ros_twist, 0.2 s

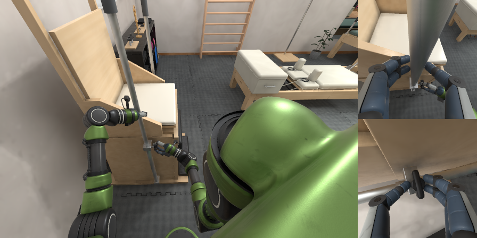R 569 -353 680, 90 27 -35, -33 -10 -94, 24, tips 0 -22 145, 12 19 146, -12 19 146. L 610 -313 987, 49 -64 -59, -80 -61 0, 27, tips 0 22 145, 12 -22 147, -12 -22 147. Camera 89 -61 1484, 48 -51 -71, -73 -69 0

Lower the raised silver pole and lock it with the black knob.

right_twist: {linear: {x: 0.000, y: 0.000, z: 0.000}, angular: {x: 0.00, y: 0.00, z: 0.00}}
right_gripper: {position: 0.003}
right_thumb: {thumb_x: 0.000, thumb_y: 0.118, thumb_z: -0.060}
right_index: {index_x: 0.000, index_y: -0.091, index_z: -0.037}
right_middle: {middle_x: 0.000, middle_y: -0.092, middle_z: -0.037}
left_twist: {linear: {x: 0.000, y: 0.000, z: 0.000}, angular: {x: 0.00, y: 0.00, z: 0.00}}
left_gripper: {position: 0.018}
left_thumb: {thumb_x: 0.000, thumb_y: -0.022, thumb_z: 0.000}
left_index: {index_x: 0.000, index_y: 0.021, index_z: 0.000}
left_middle: {middle_x: 0.000, middle_y: 0.021, middle_z: 0.000}
